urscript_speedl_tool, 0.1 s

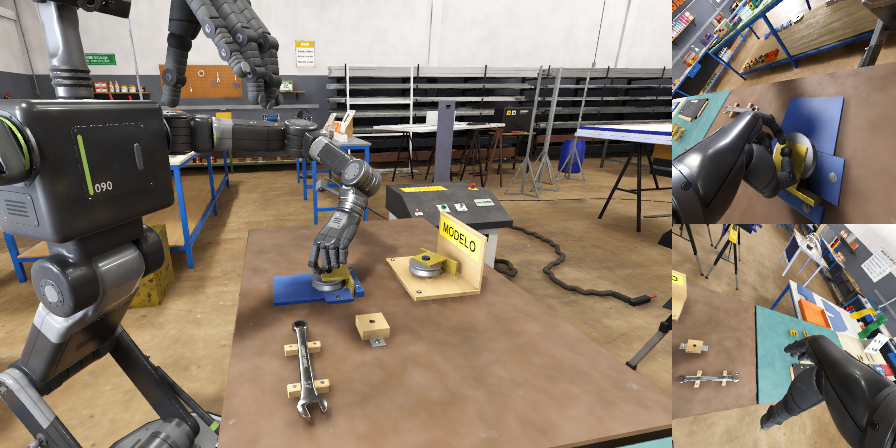R -115 -10 373, 0 100 0, 94 0 -34, 96, tips 15 -12 123, 21 106 124, 4 106 125, -13 107 122, -28 104 102. L -17 356 725, 0 100 1, 58 -1 81, 10, tips 18 -29 107, 21 -65 109, 6 -45 64, -10 -43 57, -22 -41 52. Base. Camera 394, 0 32 95, 100 1 0

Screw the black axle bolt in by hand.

speedl(in_tool([0.000, 0.000, 0.000, 0.00, 0.00, 0.00]), a=5) # right
rq_move(0) # right
set_thumb([0.000, 0.000, 0.000]) # right
set_index([0.000, 0.000, 0.000]) # right
set_middle([0.000, 0.000, 0.000]) # right
set_ring([0.000, 0.000, 0.000]) # right
set_little([0.000, 0.000, 0.000]) # right
speedl(in_tool([-0.006, 0.006, -0.001, 0.03, -0.02, -1.54]), a=5) # left
rq_move(231) # left
set_thumb([0.000, 0.000, 0.000]) # left
set_index([-0.007, 0.008, -0.010]) # left
set_middle([0.000, 0.004, 0.025]) # left
set_ring([0.000, -0.006, -0.011]) # left
set_little([0.008, 0.014, 0.023]) # left
set_base([0.000, 0.000, 0.00])
